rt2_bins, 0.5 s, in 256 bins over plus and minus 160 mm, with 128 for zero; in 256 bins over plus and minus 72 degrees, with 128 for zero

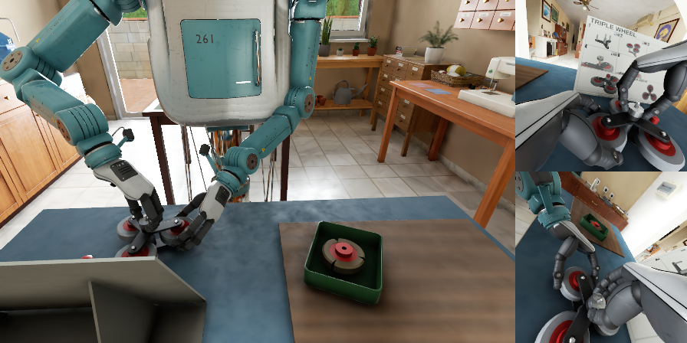R 419 -188 71, -1 0 -100, 67 75 0, 22, tips 15 28 124, 24 65 125, 6 66 125. L 405 -128 27, 9 -82 -57, -99 -12 1, 72, tips 16 -5 125, 24 -91 126, 6 -92 125. Base. Camera 904 -17 437, -87 12 -48, 14 99 -1

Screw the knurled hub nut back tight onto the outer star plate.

0 128 129 128 128 128 32 236 128 128 128 128 128 128 128 128 128 128 128 128 128 128 128 105 128 128 128 128 128 128 128 128 128 128 128 128
